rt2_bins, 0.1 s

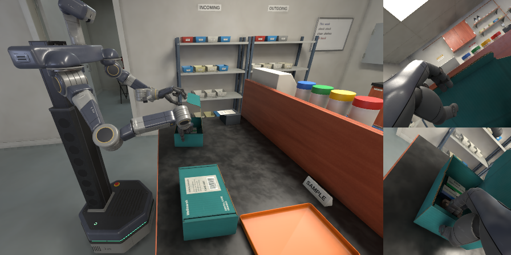R 538 -119 873, 1 13 -99, 5 99 13, 4, tips 15 37 124, 23 55 125, 7 56 125, -10 42 56, -22 41 51. L 530 14 1047, 81 -1 -59, -59 1 -81, 30, tips 15 -24 124, 24 -69 125, 6 -69 125, -10 -41 66, -21 -40 59. Base. Camera 594 -939 1337, -1 90 -44, 100 1 -2

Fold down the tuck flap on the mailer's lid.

0 128 128 128 128 128 128 255 128 128 128 128 128 128 128 128 128 128 128 128 128 128 128 128 128 128 128 128 128 175 128 128 128 128 128 128 128 128 128 128 128 128 128 128 128 128 128 128
